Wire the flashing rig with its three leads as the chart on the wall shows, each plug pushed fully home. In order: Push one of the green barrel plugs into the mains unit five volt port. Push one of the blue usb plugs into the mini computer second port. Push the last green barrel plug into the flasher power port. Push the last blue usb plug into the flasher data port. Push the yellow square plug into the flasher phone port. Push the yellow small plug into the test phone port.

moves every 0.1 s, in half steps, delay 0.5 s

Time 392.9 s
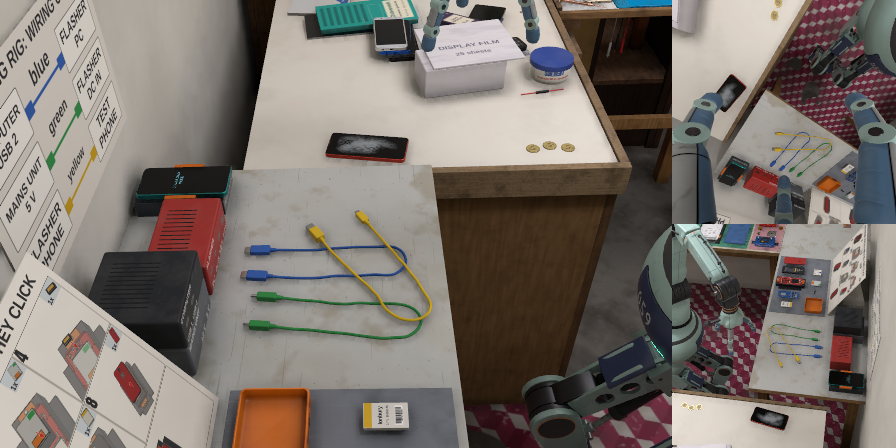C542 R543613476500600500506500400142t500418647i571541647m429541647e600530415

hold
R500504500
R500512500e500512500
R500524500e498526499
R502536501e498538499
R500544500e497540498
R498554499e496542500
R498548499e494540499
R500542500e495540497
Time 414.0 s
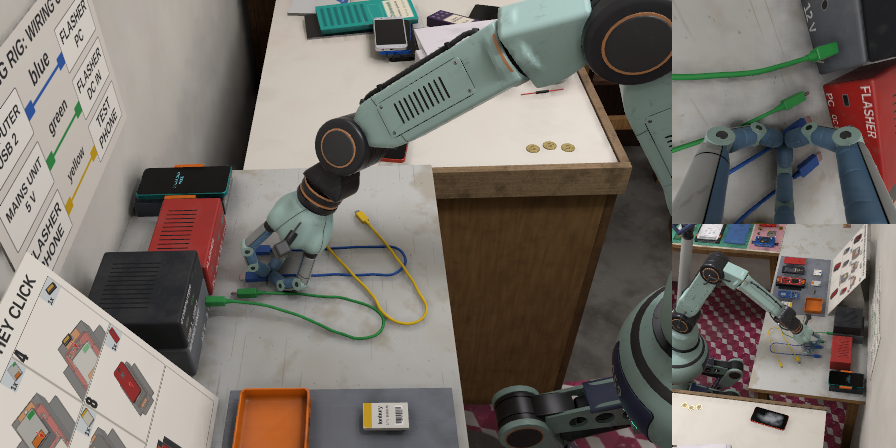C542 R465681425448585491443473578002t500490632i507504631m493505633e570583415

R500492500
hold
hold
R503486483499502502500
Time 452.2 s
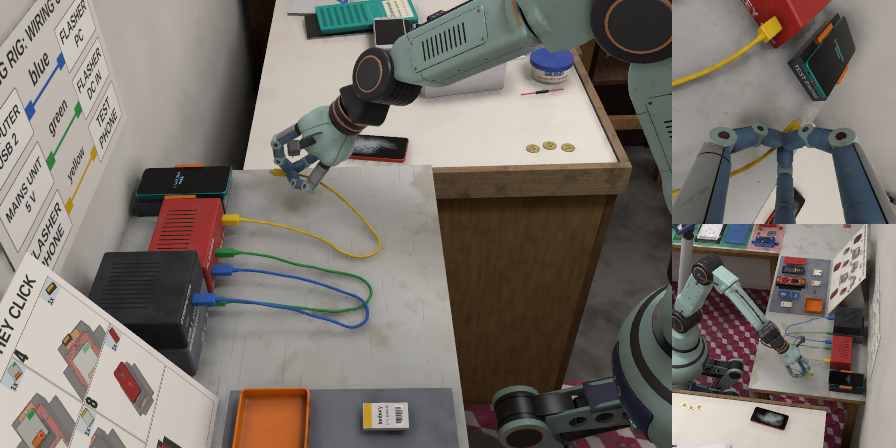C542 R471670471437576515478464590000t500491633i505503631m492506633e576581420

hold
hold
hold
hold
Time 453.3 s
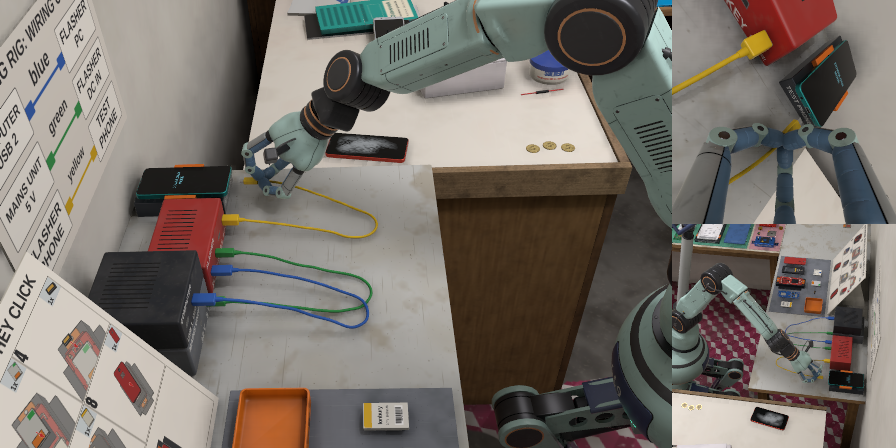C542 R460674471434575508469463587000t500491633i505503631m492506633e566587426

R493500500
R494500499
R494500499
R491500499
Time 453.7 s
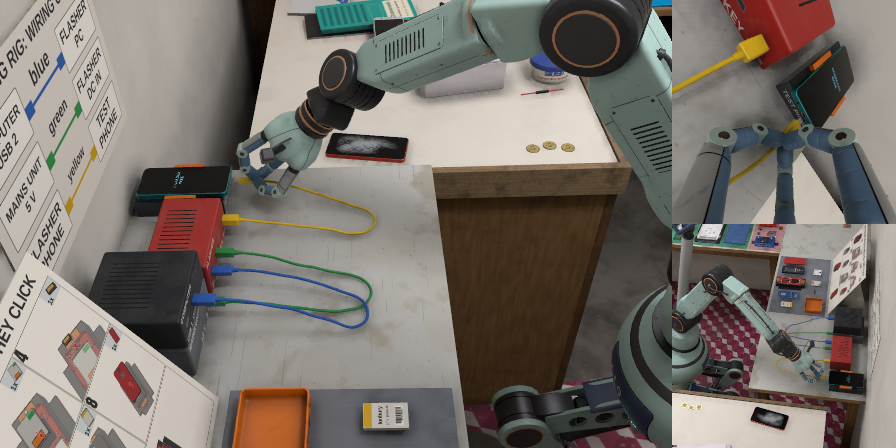C542 R457673471434574507466461586000t500491633i505503631m492506633e565588427

R490500501
R486500501t500510493i491494492m512492490
R484500500i489494492m513491489
R481500500t500511492i489493491m514491488
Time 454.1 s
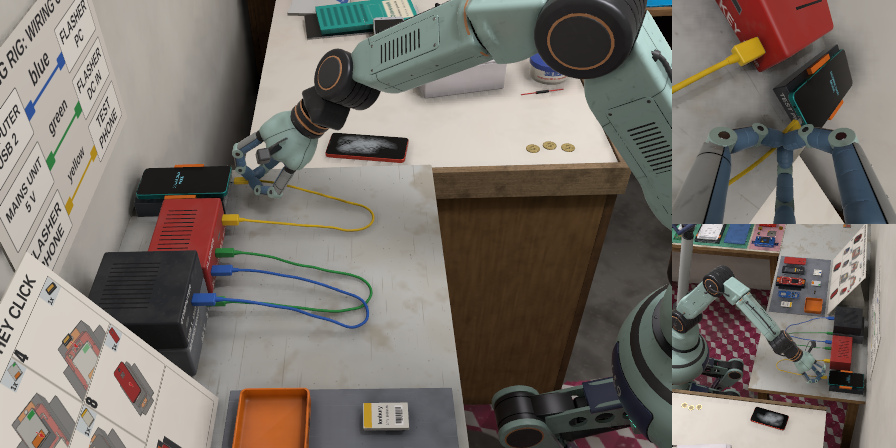C542 R456673471433574506465461585000t500491633i505503631m492506633e564589428

R481502500
hold
hold
hold
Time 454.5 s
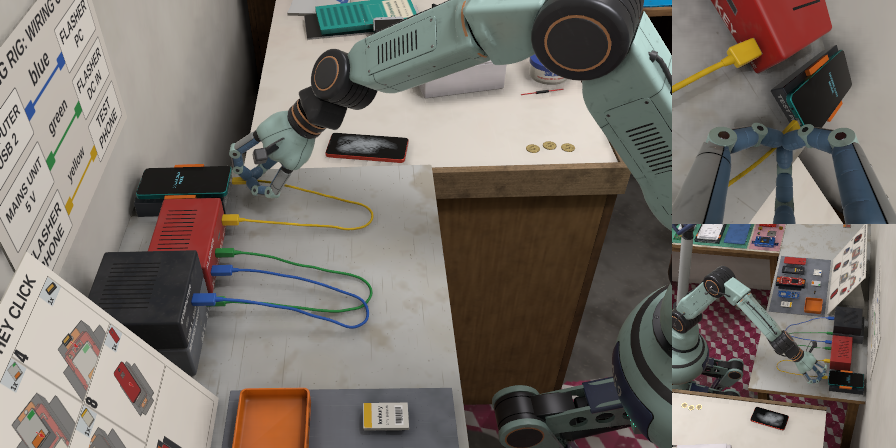C542 R455673471433574507465461585000t500491633i505503631m492505633e563589428

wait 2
R491502499t500516488i484491485m520489482
R496502500t500519485i481489481m523487478
R497502498t500514489i486492487m518490484
R496502500t500504495i497498496m507496493
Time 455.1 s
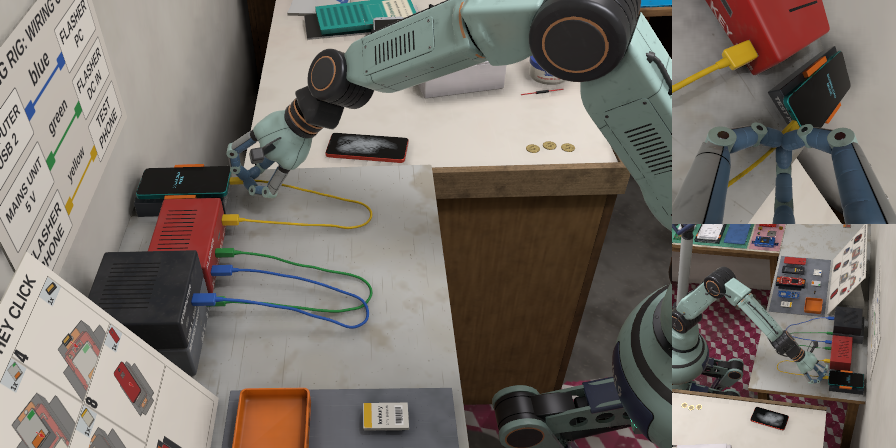C542 R454673472434574507465461585000t500491633i505503631m491505633e562590428

R496502500t500497499i505503501m499500499
Rt500496500i507504502m498501500
Rm497502501
hold
hold
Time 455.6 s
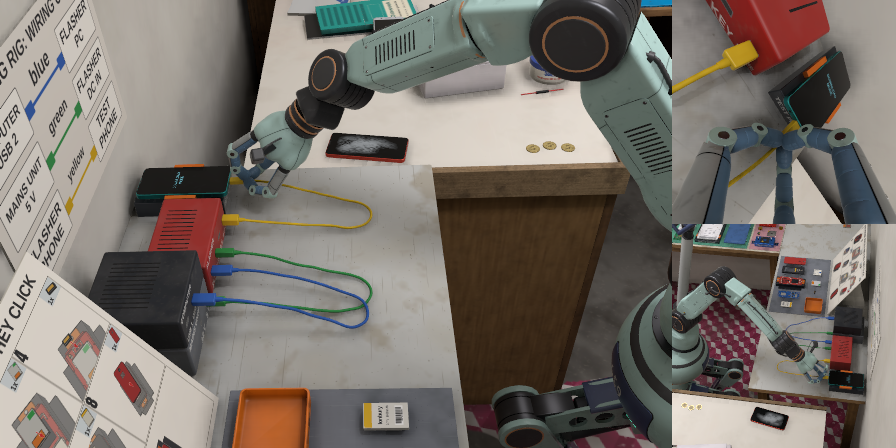C542 R454673471433574507465461585000t500491633i505503631m491505633e563590428

R503498499
R513486498m501500500
R525472497
R542462497
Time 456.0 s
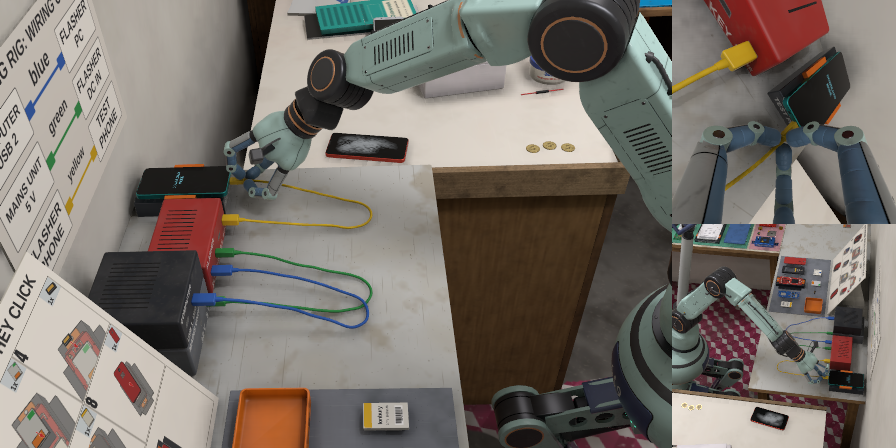C542 R453673471433574507465461585009t500487633i511506632m489506632e562590428

R553454497499502497500t500494500i505503500m495503500
R565448493497508489500t500483501i515508500m485508500
R576446487495514478500t500484501
R580446483493520470500
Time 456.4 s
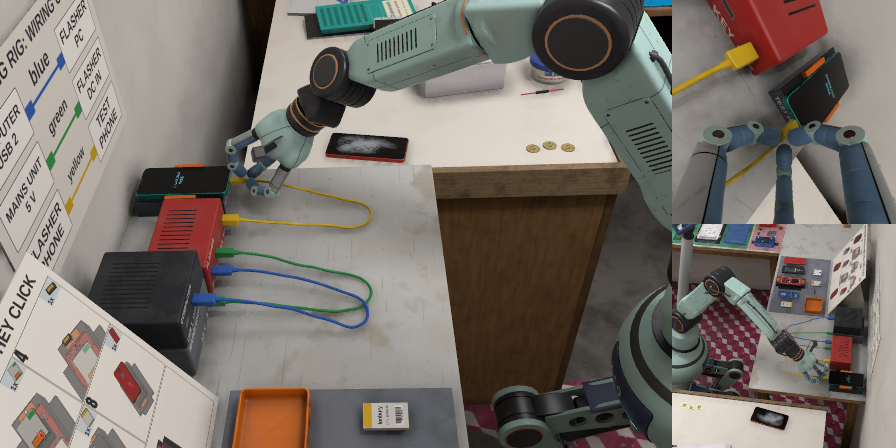C542 R455672471433574507465461585010t500487633i511507633m489507633e563589428

R580450483490526463500t500500499i502501500m498501500
R581450486489528460500t500495503i509506509m490506509
R580450488487528459500t500487511i517510514m482510514
R574454486487526464500t500470512i524514511m475514511
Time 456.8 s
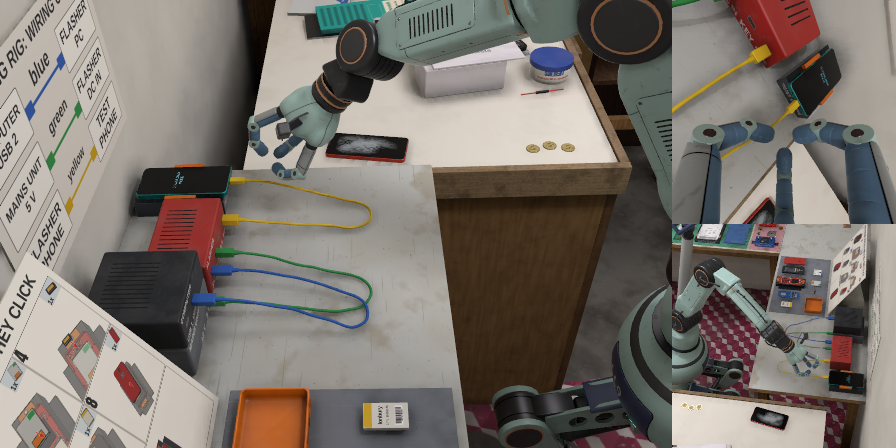C542 R468661470437578508467464587030t500476634i520511633m481511633e573582423

R563462489487522471500t500467508i529517505m471517505
R547472491488518477500t500466503i530517501m470517501
R534480495492512483500t500475500i521512500
R515490498495506490500m490506499
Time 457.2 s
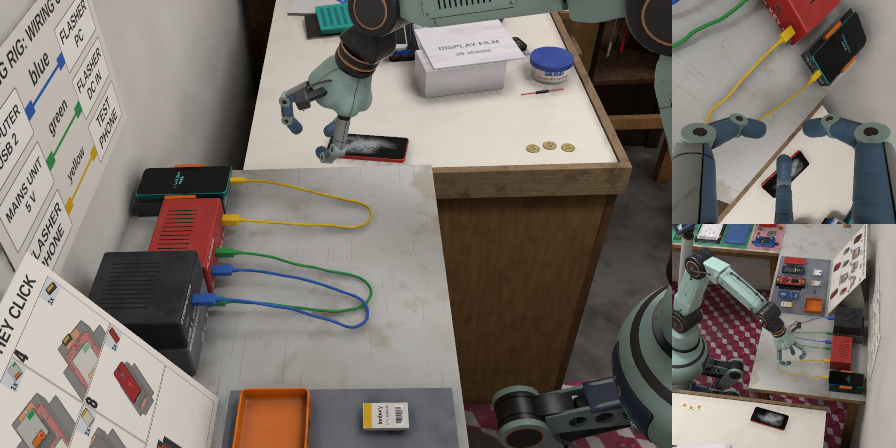C542 R487651467461591512476478594051t500468636i530517638m470517638e583577417

Rt500494499
hold
Rt500500499
Rt500501500
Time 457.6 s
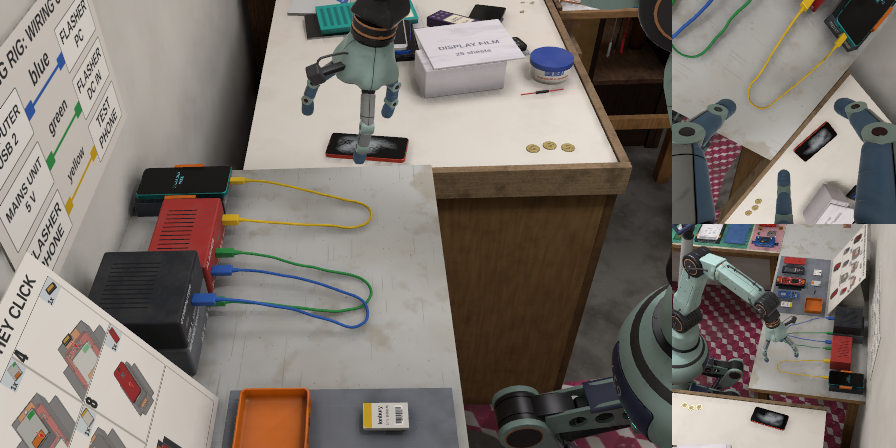C542 R500643465481598508487490599134t500427648i565538647m434538647e585576415

hold
hold
hold
hold
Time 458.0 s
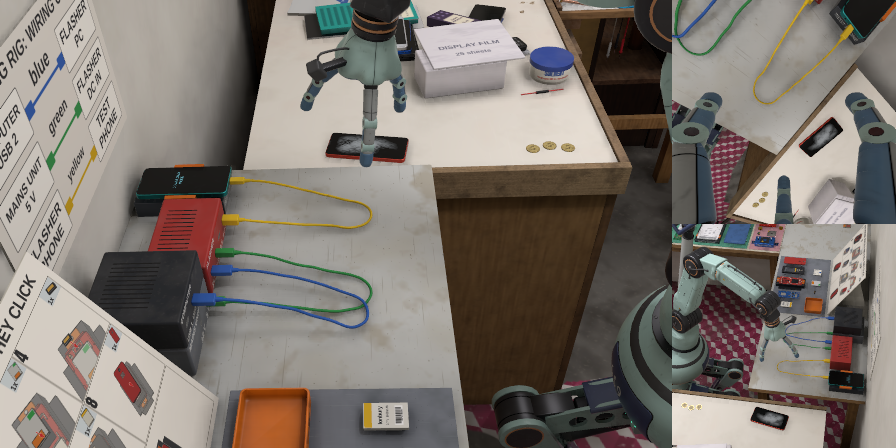C542 R501642464484599507489491599142t500417646i571541647m429541647e585576416

hold
hold
hold
hold
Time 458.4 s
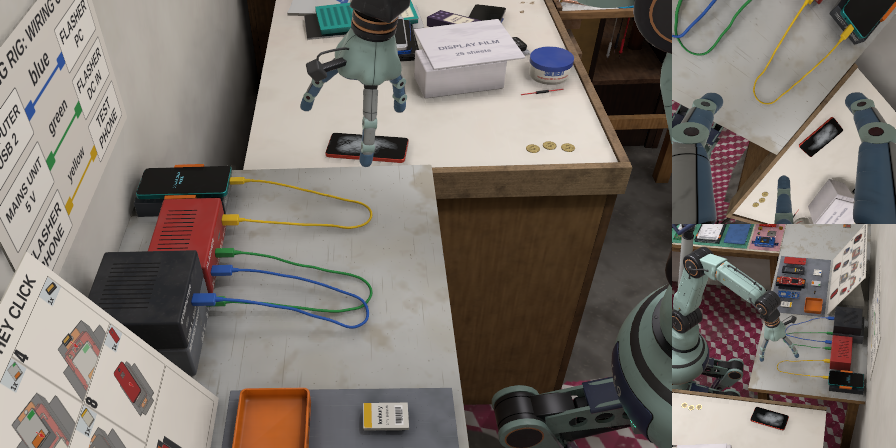C542 R501642464484599507489491599142t500418647i571541647m429541647e585576416

hold
hold
hold
hold
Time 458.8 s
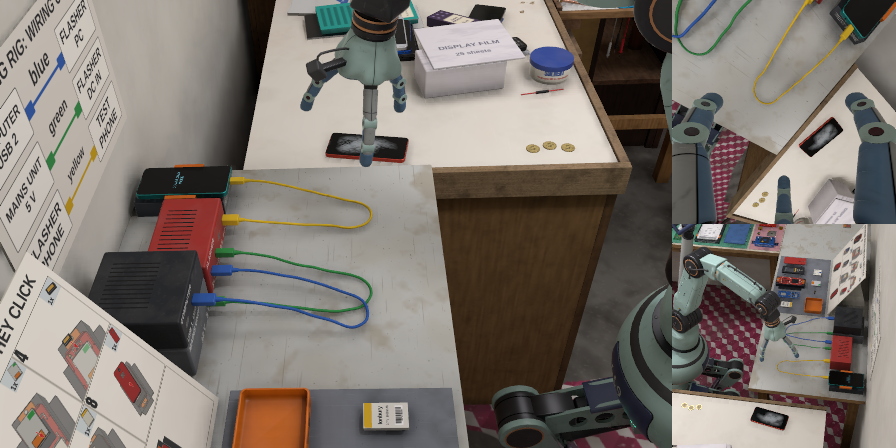C542 R501642464484599507489491599142t500418647i571541647m429541647e585576416

done
